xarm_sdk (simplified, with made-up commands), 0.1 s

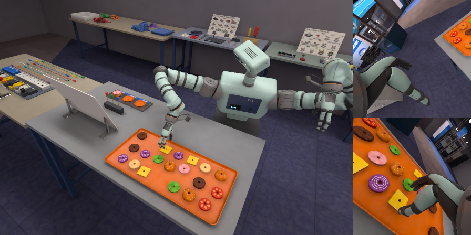R 531 -360 61, 0 0 -100, 97 -25 0, 58, tips 13 4 105, 18 75 105, 3 75 105. L 484 243 330, 0 0 -100, -100 0 0, 81, tips 13 10 103, 18 -89 104, 3 -90 105. Base. Camera 1221 -133 782, -77 -20 -61, -28 96 4
right.set_servo_cartesian([530.9, -359.7, 60.8, 179.7, 0.2, 75.6])
right.set_gripper_position(615)
right.move_thumb(12.8, 3.9, 104.8)
right.move_index(17.7, 74.5, 105.5)
right.move_middle(3.3, 75.0, 105.5)
left.set_servo_cartesian([483.8, 242.6, 330.5, 179.9, 0.0, -89.9])
left.set_gripper_position(850)
left.move_thumb(12.7, 10.3, 103.3)
left.move_index(17.8, -89.0, 104.3)
left.move_middle(3.4, -89.5, 105.2)
base.move(0.0, 0.0, 0.0)

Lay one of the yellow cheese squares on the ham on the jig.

right.set_servo_cartesian([532.0, -360.0, 58.2, 179.5, 0.0, 75.5])
right.set_gripper_position(617)
right.move_thumb(12.9, 2.9, 104.8)
left.set_servo_cartesian([483.2, 242.4, 330.8, 179.9, 0.0, -89.9])
base.move(0.0, 0.1, 0.0)
